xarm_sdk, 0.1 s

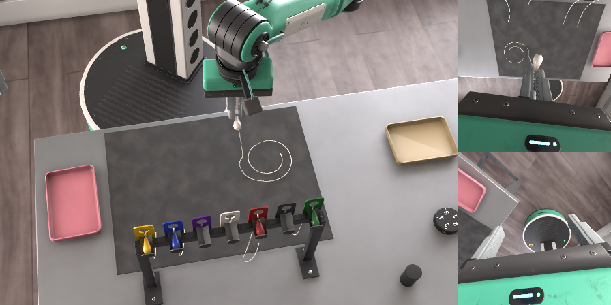R 626 37 216, 0 0 -100, 0 -100 0, 110. L 520 585 344, 0 1 -100, 51 -86 -1, 6. Camera 1053 848 1225, -44 -23 -87, -48 88 1
right.set_servo_cartesian([625.6, 37.3, 215.8, 179.9, 0.1, 0.0])
right.set_gripper_position(850)
left.set_servo_cartesian([520.2, 584.8, 343.9, -179.6, -0.1, 31.0])
left.set_gripper_position(45)

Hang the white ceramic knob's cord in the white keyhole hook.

right.set_servo_cartesian([625.9, 37.4, 215.9, 179.9, 0.1, 0.0])
left.set_servo_cartesian([548.3, 553.0, 370.6, -179.6, 0.0, 33.5])
left.set_gripper_position(2)
